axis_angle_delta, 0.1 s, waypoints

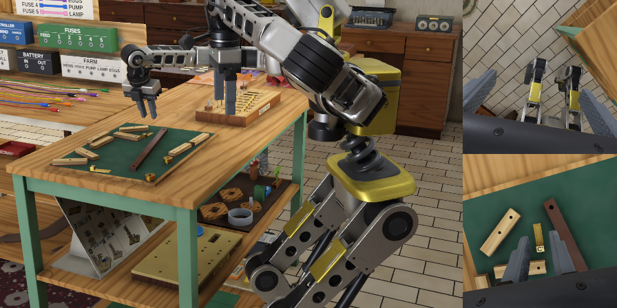R 456 -441 843, -20 -27 -94, -82 57 1, 26. L 333 161 1040, 0 0 -100, 0 -100 0, 110. Base. Camera 571 1342 1371, -20 -92 -35, -98 21 1

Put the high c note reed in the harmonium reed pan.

right position: 1.5 0.9 -1.9; rotation: -0.26 -0.03 -0.97 2.2
left position: 0.0 0.0 0.0
base: 0.0 0.0 0.0
